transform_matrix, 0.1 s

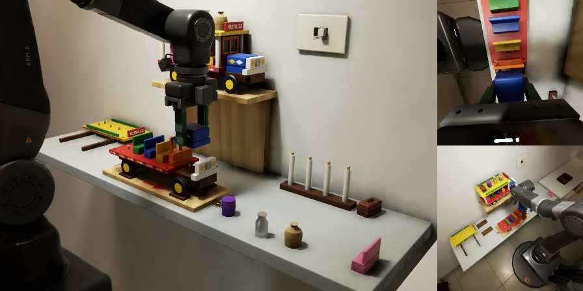R 413 -102 938, 0 0 -100, 100 -2 0, 52. Base. Camera -253 -732 1222, 73 61 -32, 64 -77 1
matrix: 0.018 1.000 -0.003 0.413 1.000 -0.018 0.004 -0.102 0.004 -0.003 -1.000 0.938; gripper: 0.052
base: 0.000 0.000 0.000

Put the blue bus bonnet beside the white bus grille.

matrix: 0.018 1.000 0.001 0.413 1.000 -0.018 0.002 -0.102 0.002 0.001 -1.000 0.922; gripper: 0.042
